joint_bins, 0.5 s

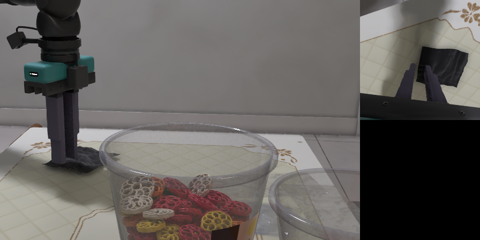R joints 96 77 172 0 -77 -7, -20 -670 435, 0 0 -100, 100 2 0, 22. Torso joints 339. Camera -677 -1248 736, 85 45 -27, 47 -88 2

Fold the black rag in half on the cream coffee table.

125 126 127 128 130 134 44 128
